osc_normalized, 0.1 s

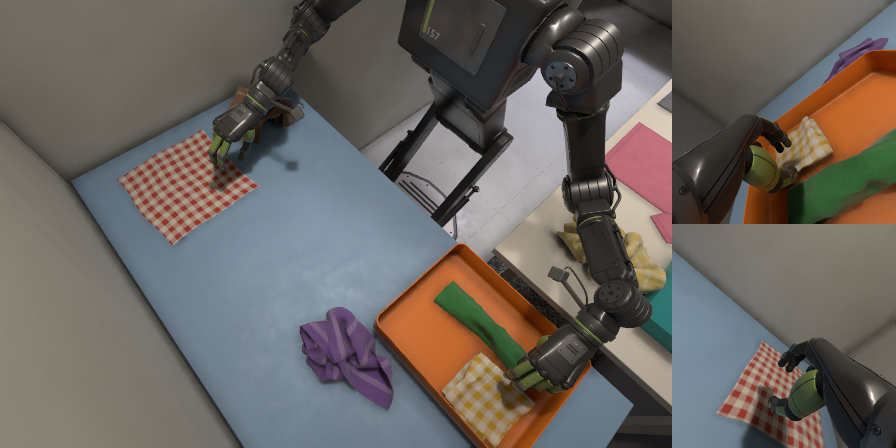R 548 -213 97, 39 1 -92, 92 9 39, 46, tips 15 16 124, 24 78 125, 6 78 125, -10 40 66, -21 39 60. L 388 547 74, 30 0 -95, -95 -1 -30, 30, tips 15 -24 124, 24 -69 125, 6 -69 125, -10 -40 66, -21 -39 59. Base. Camera 745 349 830, -34 -32 -88, -76 65 5

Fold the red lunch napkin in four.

[0.000, 0.000, 0.000, 0.000, 0.000, 0.000, 0.03, 0.000, 0.000, 0.000, 0.000, 0.000, 0.000, 0.000, 0.000, 0.000, 0.000, 0.000, 0.000, 0.000, 0.000, 0.000, -0.007, -0.021, 0.045, 0.000, 0.000, 0.000, 0.13, 0.000, 0.024, 0.000, 0.000, -0.025, 0.000, 0.000, -0.024, 0.000, 0.000, 0.000, 0.000, 0.000, 0.000, 0.000, 0.000, 0.000, 0.000]
